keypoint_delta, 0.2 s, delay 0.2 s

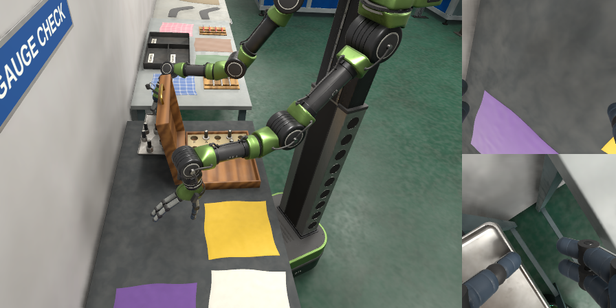R -321 988 1440, -21 96 16, 38 -7 92, 34, tips 0 -26 146, 12 25 146, -12 25 146. L -121 880 669, -43 88 -21, 78 48 40, 126, tips 0 75 145, 12 -74 147, -12 -74 147. Base. Camera 1015, 5 66 75, 100 -7 0

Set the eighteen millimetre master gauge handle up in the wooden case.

R498505515506499520495500490t500512497i500500500m500500500 L499500501501500500500499500 B500500500
